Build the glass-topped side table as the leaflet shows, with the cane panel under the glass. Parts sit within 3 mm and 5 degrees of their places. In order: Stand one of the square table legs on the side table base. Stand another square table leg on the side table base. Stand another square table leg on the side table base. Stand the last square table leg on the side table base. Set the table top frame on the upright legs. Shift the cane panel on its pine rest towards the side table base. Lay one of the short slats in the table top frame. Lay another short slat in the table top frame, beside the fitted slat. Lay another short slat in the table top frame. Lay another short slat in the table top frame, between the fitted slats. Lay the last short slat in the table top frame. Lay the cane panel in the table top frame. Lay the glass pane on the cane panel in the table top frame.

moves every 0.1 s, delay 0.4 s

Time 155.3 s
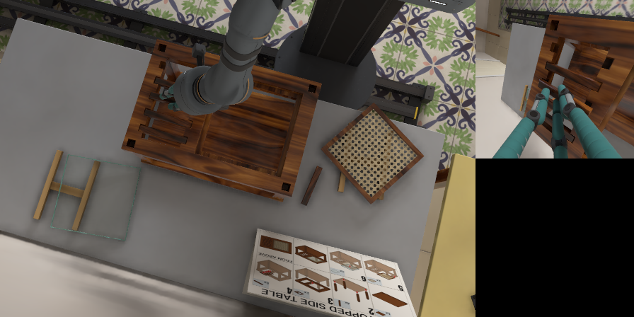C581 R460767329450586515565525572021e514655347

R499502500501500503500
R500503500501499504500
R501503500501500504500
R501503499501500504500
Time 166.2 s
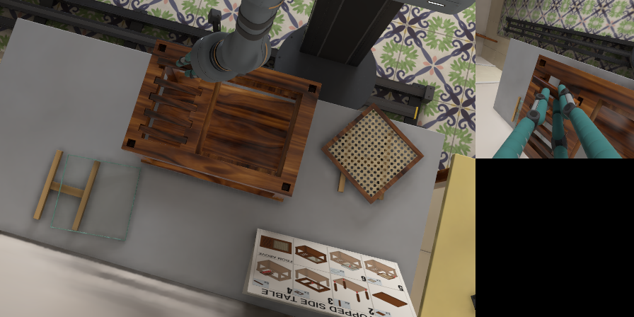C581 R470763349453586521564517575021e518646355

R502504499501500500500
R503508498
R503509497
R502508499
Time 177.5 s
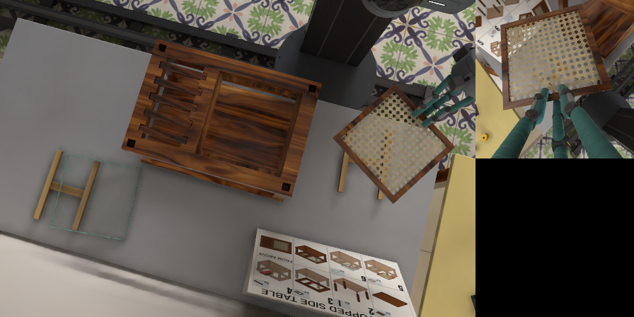C581 R618775323460584464411473537024e636658352

R500478500
R500493500
hold
hold
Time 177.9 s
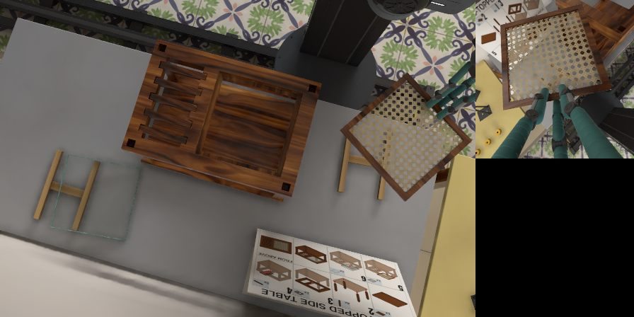C581 R618754323459584464412473538024e626640354

hold
hold
B500498500
B500493500
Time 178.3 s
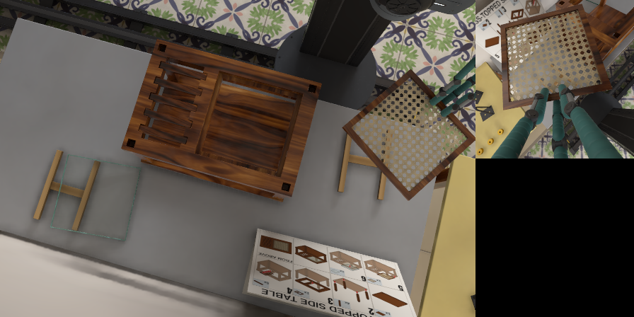C581 R618751323458583464412472538024e624636355

B500486500
B500479500
B500472500
B500465499
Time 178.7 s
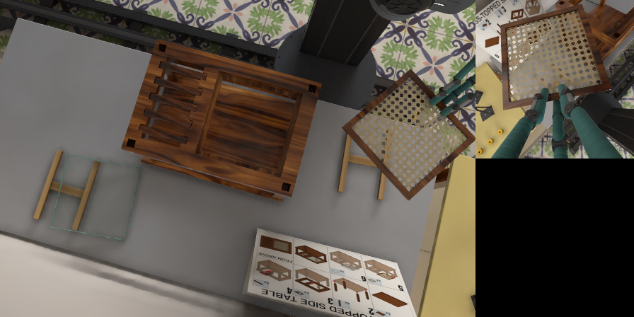C581 R617751323458583464412472538024e624636355

B500459499
B500454500
B500448500
B499443499
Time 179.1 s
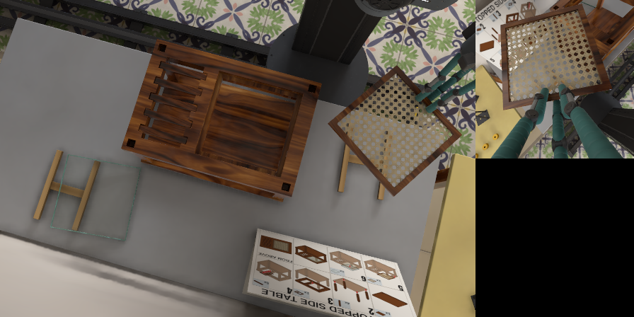C581 R610751325458583464412472538024e616636357

B499439499
B501436499
B501433500
B499431500
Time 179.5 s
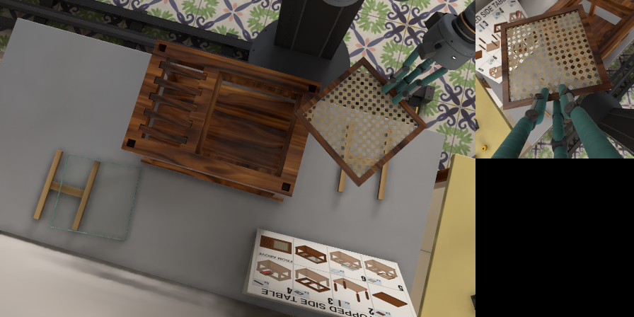C581 R587751331458583464412472538024e596636362

B499429499
B500429499
B501429499
B501429499
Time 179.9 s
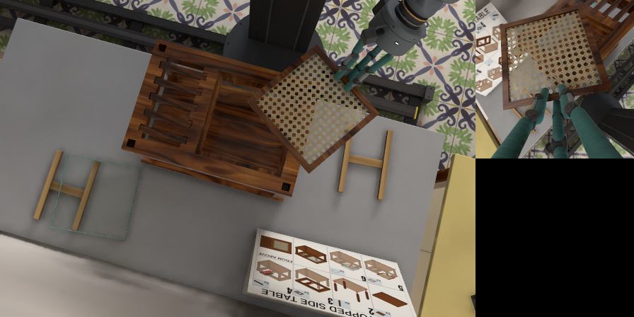C581 R563751338458583464412472538024e569636370

B500430499
B500433500
B500437500
B500440499
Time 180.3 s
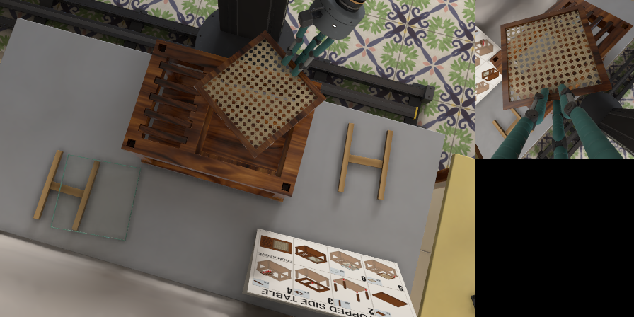C581 R528751347458583464412472539024e539636378

B500444499
B500448500
B501454500
B501459499
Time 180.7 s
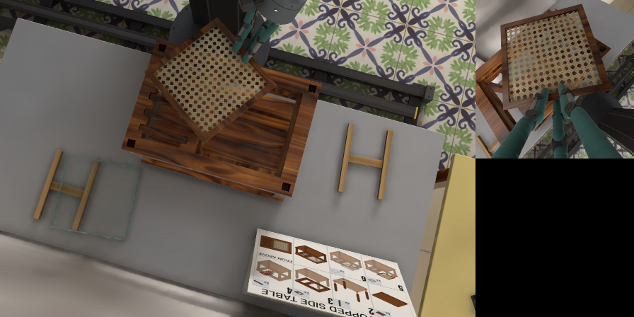C581 R500751356458583464412472539024e510636386

B500466499
B500473500
B500479500
B500486500
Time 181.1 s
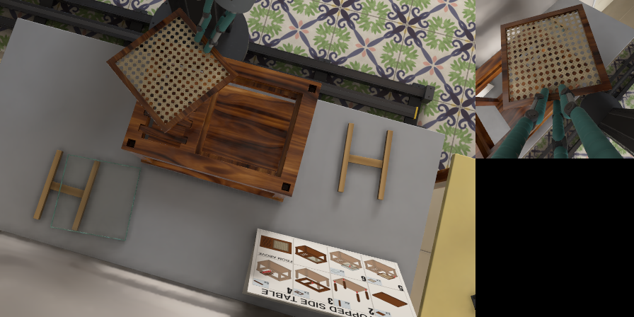C581 R481751361458583464412472539024e488636392

B500494500
hold
hold
hold
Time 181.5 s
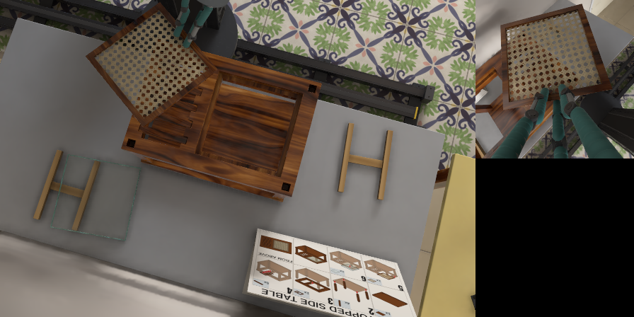C581 R468751364458583464412472539024e475636396

hold
R510495496
R524490492500499500500
R536487487
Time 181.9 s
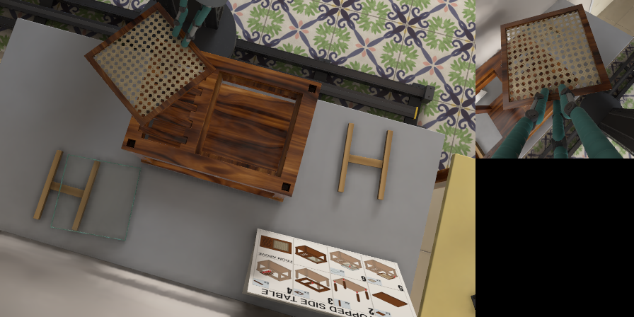C581 R468751364457583464412472539024e474636396

R542486482500498500500
R545486480503497497500
R546487480506494493500
R547488480508493491500
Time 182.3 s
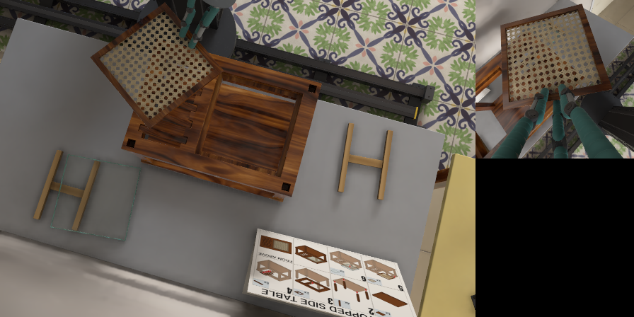C581 R474748362458584465412472538024e475635395

R547490481510492490500
R548492481510491489500
R549494480510491489500
R548499480510492490500
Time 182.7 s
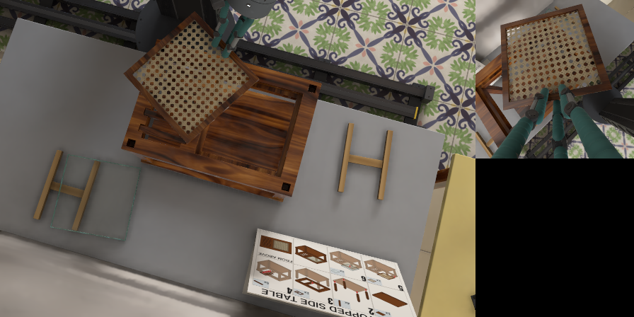C581 R494742354465588469408475531024e480635391

R546505481509493491500
R535514486506494493500
R522519491504496494500
R509514497
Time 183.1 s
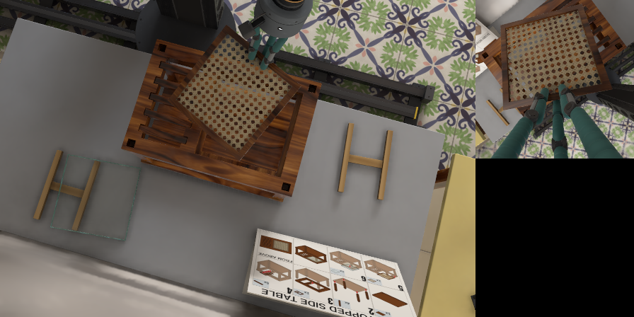C581 R516739346482597482402485516024e483636384

hold
hold
hold
R501507500
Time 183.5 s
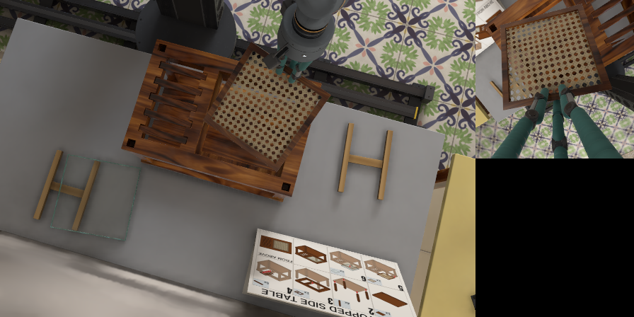C581 R529745340492599491401493508024e490644376

R501514499500499500500
R501514499
R500510500
R499508501
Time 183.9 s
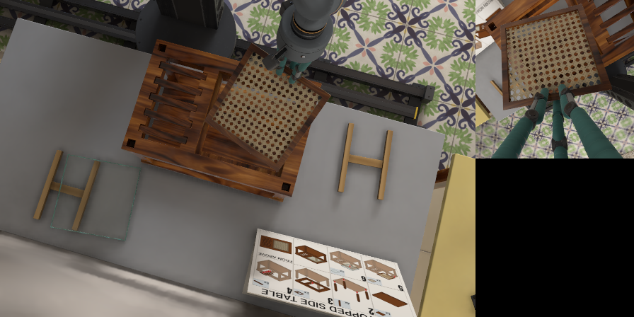C581 R529745340493599490401494508024e490644375

R497506501499499500500
R491503499499494500500
R484500498500490500500
R479500497500488500500
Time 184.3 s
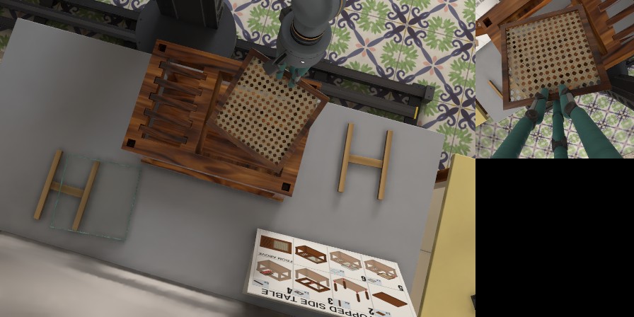C581 R529751340493599490400494508024e491647374

R478500497500487500500
R477501497500487501500
R479503497499487502500
R484507498496491502500
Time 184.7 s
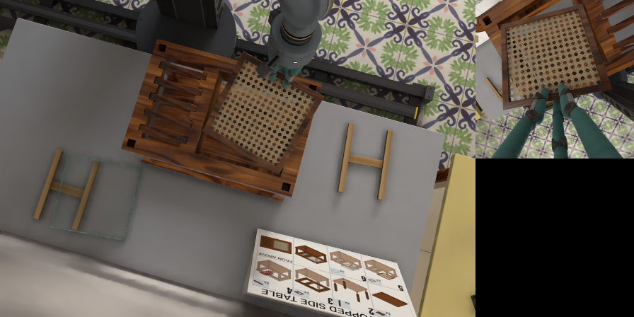C581 R524752340495599489400495498024e488646374

R490512500494495503500
R496515503492497503500
R500517504491499503500e509511510
R501515504492500503500
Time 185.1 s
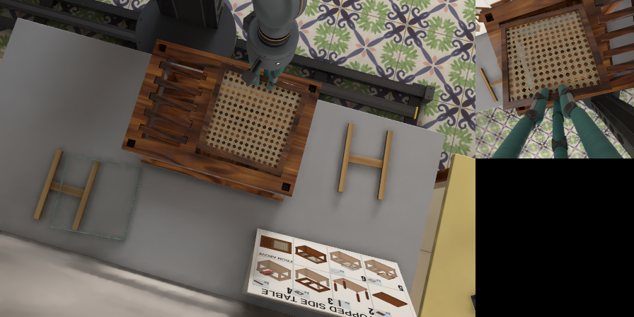C581 R515754338497599486403494479024e480643374

R501513503493500502500
R500512502493500501500
R500512502494500501500
R500512502494500502500
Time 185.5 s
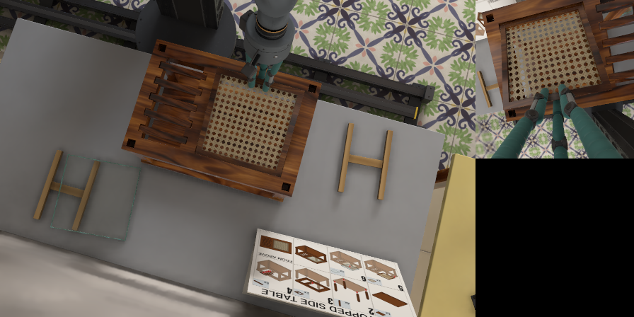C581 R513760340493596474404487476024e482645377

R501511501495500502500
R500507500497500500500
R500502500
hold
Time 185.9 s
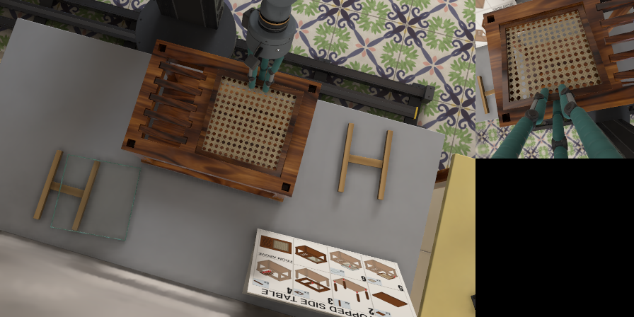C581 R513766341491593465404482478024e486650381

R500500499500500500500
hold
hold
R500500499500500500515
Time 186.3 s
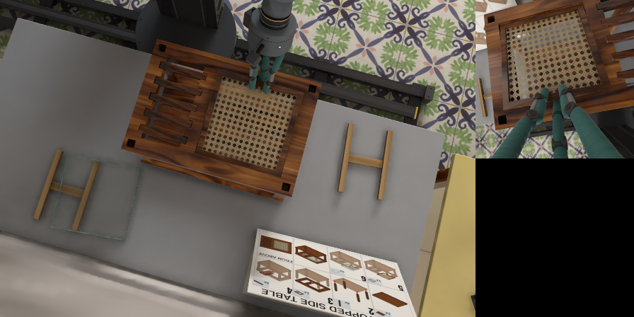C581 R514768341490591461404480479024e488653383

hold
hold
hold
R500500501
hold
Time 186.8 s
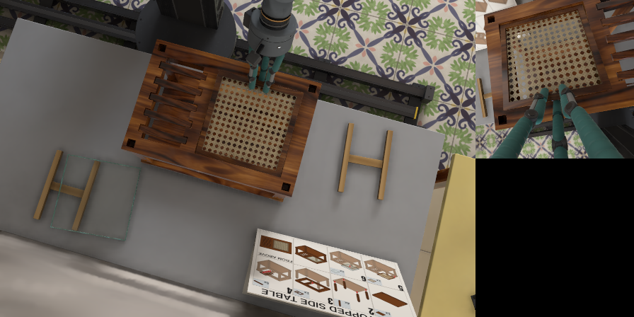C581 R514768341490591461404480479028e488653383

hold
R500498501
R501494503
R501492504
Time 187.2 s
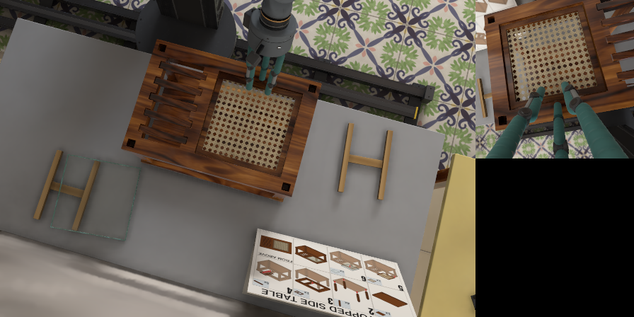C581 R514768341490591461404480479039e488653383

R501493503
R500497502
R500499500
hold
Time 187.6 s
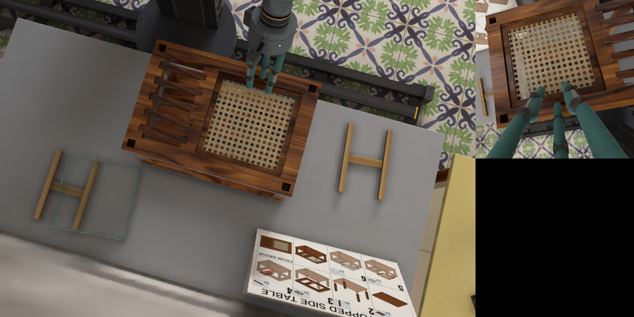C581 R514766342490591461404480479039e488652383

hold
hold
hold
hold
hold
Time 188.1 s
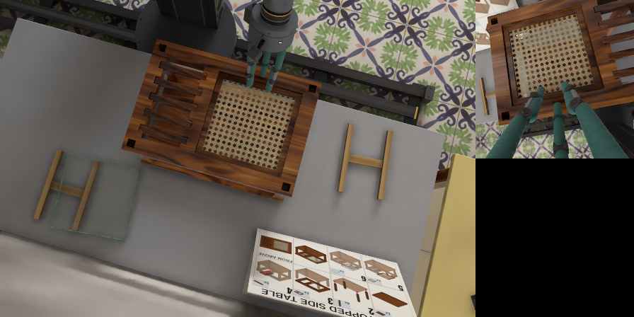C581 R514765343490591461404480479039e487651384

R501500500
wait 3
R500491504
R501482508
R503479510
R502481509
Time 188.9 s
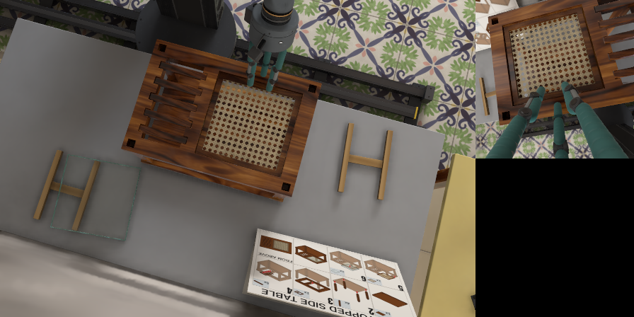C581 R514765343490591461404480479039e488651384

R502488505
hold
hold
hold
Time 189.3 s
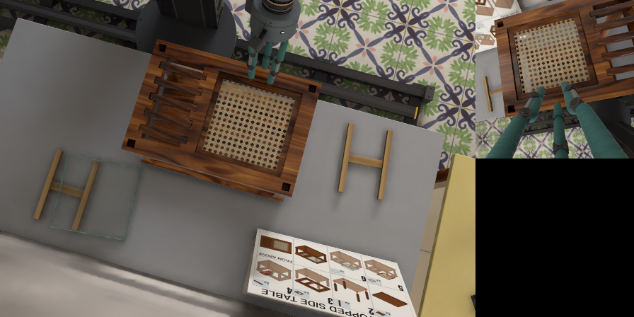C581 R515758346490591461404480479039e486646386

hold
B500504500
B500514500
B500528500
B500542500
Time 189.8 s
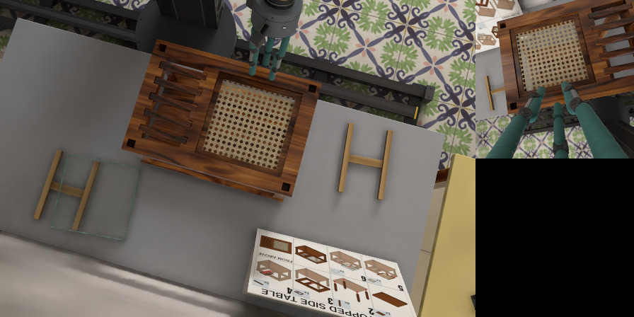C581 R515756346490591461404480479039e485644388

B499552501
B499558501
B500559500
B500556500
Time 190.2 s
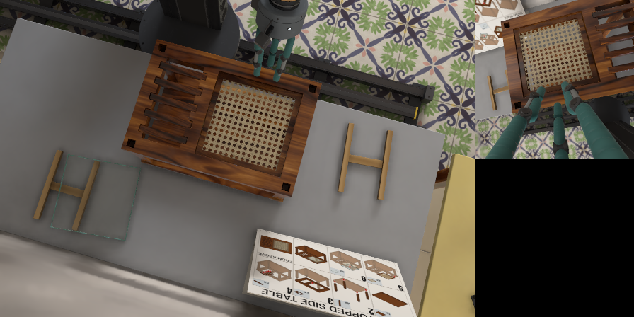C581 R520755345490591461404481479039e491644386

B500549500
B500539500
B499527500
B500512500
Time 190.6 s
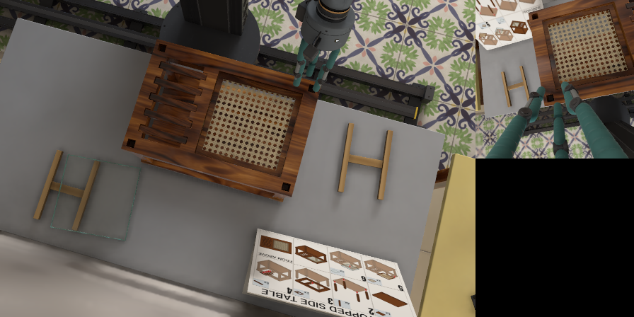C581 R544756339490591461404480479039e514644380

hold
hold
hold
hold
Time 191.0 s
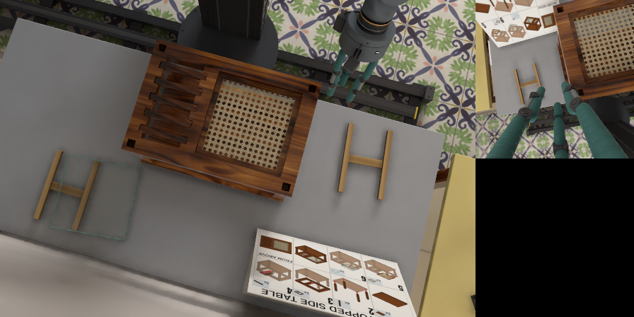C581 R562756334489591461404480479039e532644375

hold
hold
hold
hold
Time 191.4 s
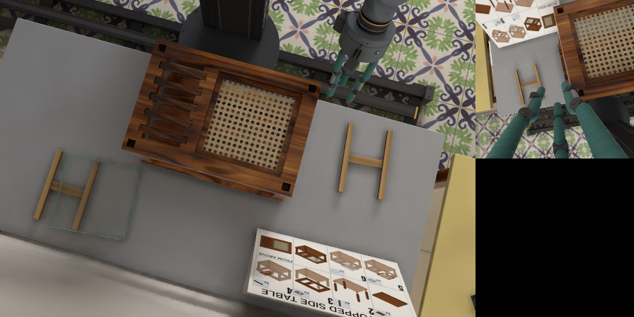C581 R561756333490591461404480479039e532644375

hold
R486500502
R469500504
R454500506
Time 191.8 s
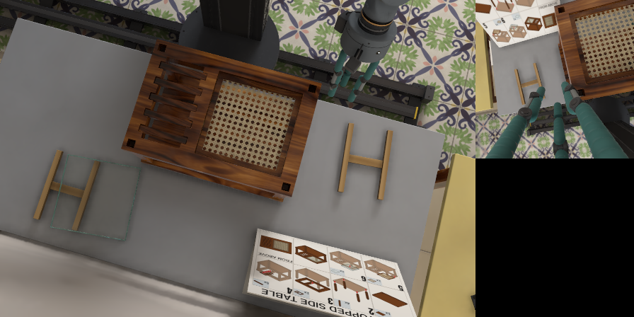C581 R562756333490591461404480479039e532644375

R445500507499500500500
R441500508
R440499508500499501500
R439499508500499501500
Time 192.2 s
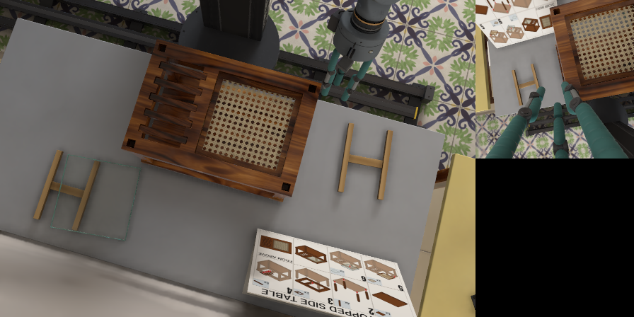C581 R556756334490591461404480479039e528643375

R439500507
R439500507499500501500
R439500505
R438500503499499501500
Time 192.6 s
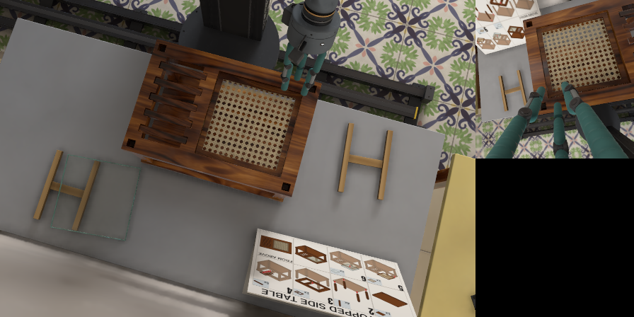C581 R531756338490591459405480478039e511637378

R438500501e453500515
R438500497e453500513
R437499494499500501500e456501511
R438499490498499501500e457502510
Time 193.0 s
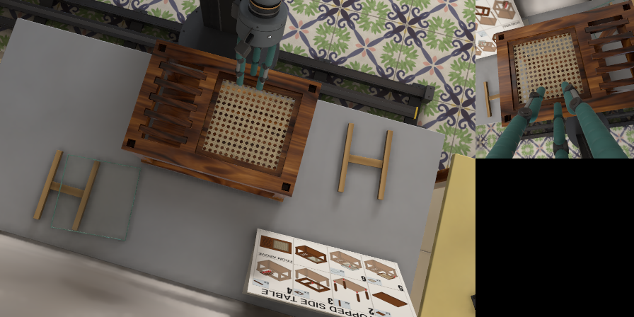C581 R504756340490590458405479477039e492634383

R439499487
R439499486499500501500
R439499484499500501500
R440500484498499501500
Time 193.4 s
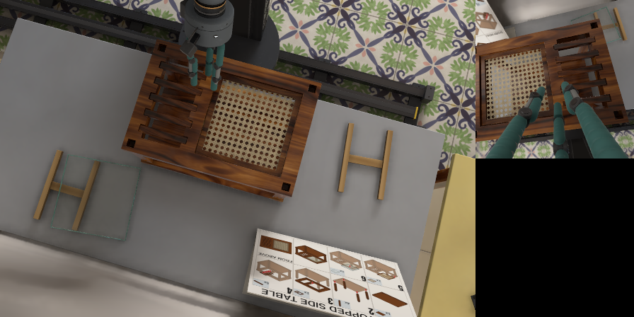C581 R478756340490590457405478476039e472634389

R440500484
R440500485498499501500
R440502483
R441508483e468525500
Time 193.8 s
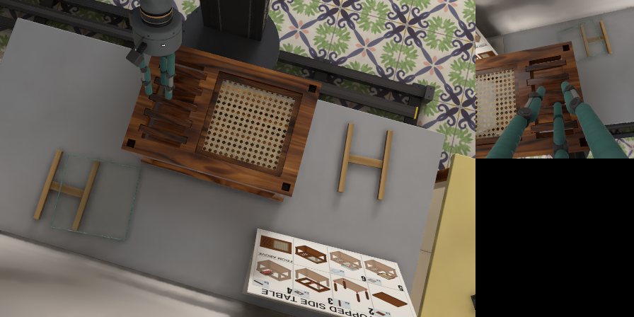C581 R452756334490589456406478475039e454636391

R446515481499500501500
R455527479498499501500
R464539479e478546487
R477549481498500501500
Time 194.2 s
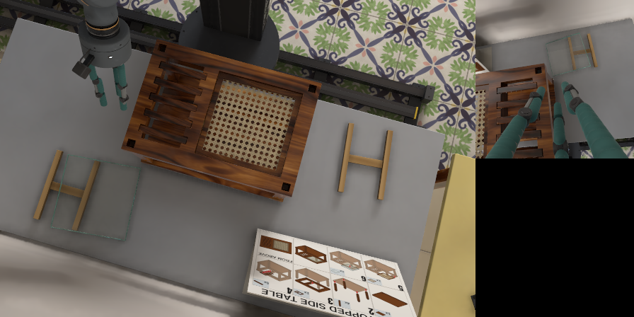C581 R429756327491589455406477474039e439643394

R488555482498500501500
R495559483498499501500
R498558484
R499558484498500501500
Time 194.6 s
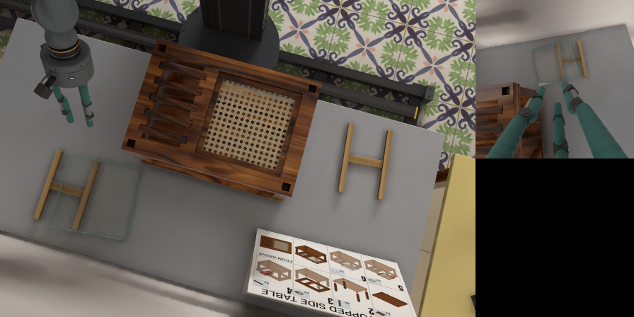C581 R405768318491588454407477473039e426659389

R500557484
R501548487
R502536490
R502519494
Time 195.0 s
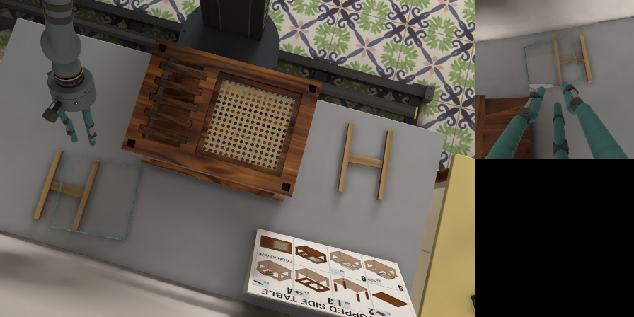C581 R401793311492588453407476472039e422684383

hold
R502500499
R502500500499499500500
hold
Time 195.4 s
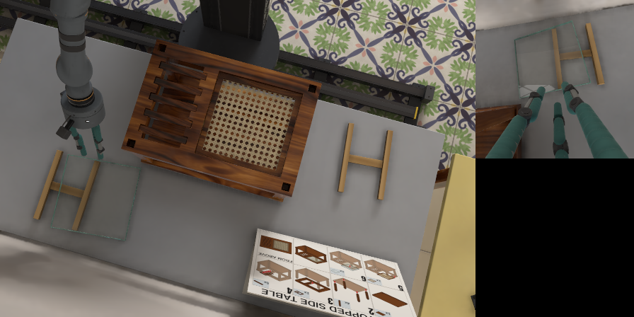C581 R400813306491587452407475472039e421705378

R501500500500500500500
R501500499
hold
R500502499
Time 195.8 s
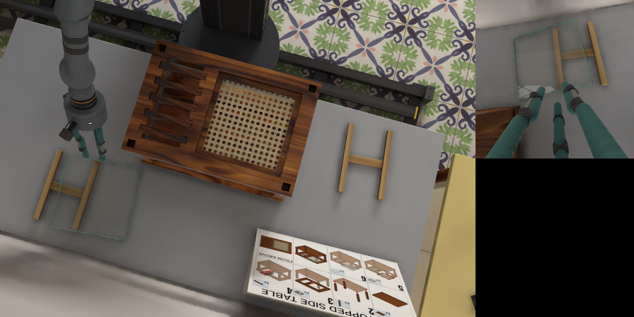C581 R400815305491587451407475472039e421707379

R501511495501500502500
R503521491501500504500
R504527488502500504500
R503527488502501504500
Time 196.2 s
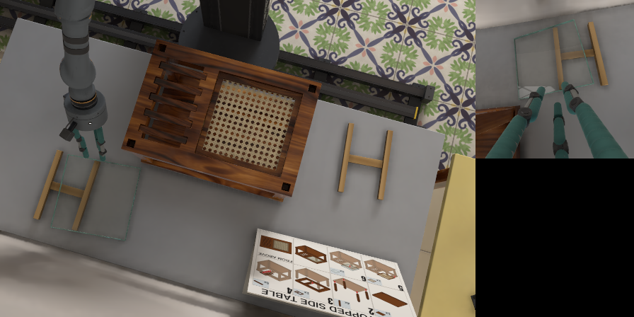C581 R401815305491587451407475472039e421707379

R502521489501501504500
R500514491501500503500
R499508492
R499506492
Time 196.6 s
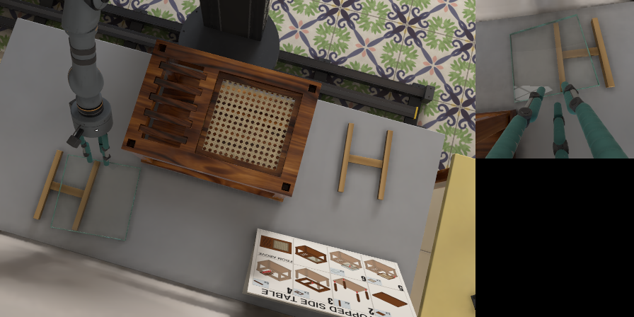C581 R401823302488587453408472471039e423713373

R499506493
R499506495
R500500500
hold
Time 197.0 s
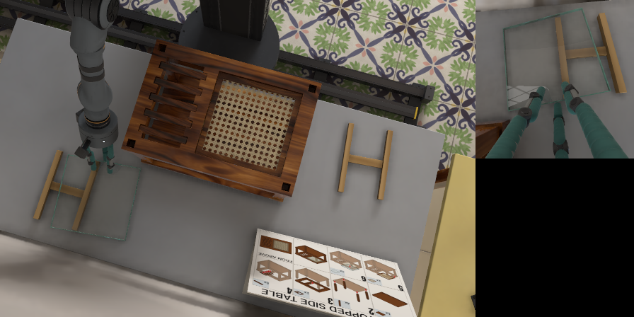C581 R402830298484587454409469471039e424718366

hold
hold
hold
hold
